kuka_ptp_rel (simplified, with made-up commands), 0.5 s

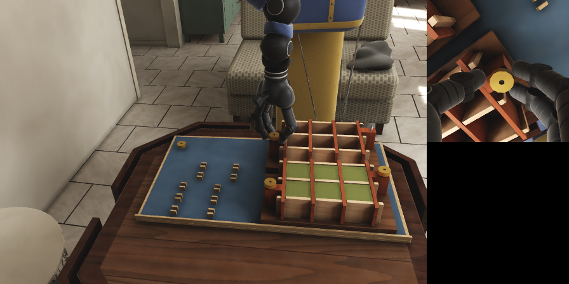R joints 111 24 -130 93 -59 18 -72, 837 -159 870, 0 0 -100, -66 -75 0, 30, tips 0 -27 176, 15 26 178, -15 26 178. Torso joints 653. Camera 1769 -151 1493, -81 -16 -57, -14 99 -8

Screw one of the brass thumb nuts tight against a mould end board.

PTP_REL {A1 4.57, A2 -3.63, A3 -8.76, A4 1.53, A5 9.07, A6 3.17, A7 -50.81}
GRIP(29.7)
